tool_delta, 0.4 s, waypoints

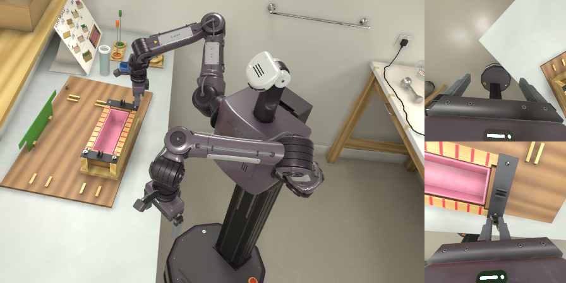R -135 1136 1363, 0 100 0, -19 0 98, 14. L 20 952 647, 0 100 0, -69 0 73, 110. Base. Camera 1280, 12 69 71, 99 -17 0

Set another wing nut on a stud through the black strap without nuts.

R504501507500500500486 L500500500500500500500 B500500500
